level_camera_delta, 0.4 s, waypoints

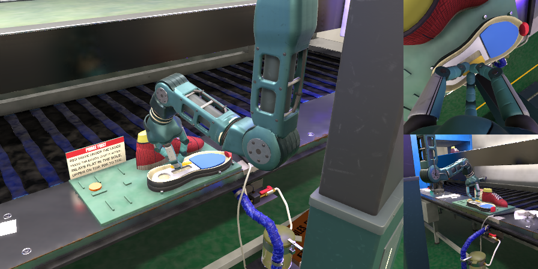R -68 531 895, 27 94 20, 89 -16 -43, 5, tips 0 -11 153, 4 2 151, -14 8 152. Base. Camera 1400, 0 45 89, 100 0 0

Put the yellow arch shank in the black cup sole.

R502501501501500500495t500506497i498499499m502496499 B500500500
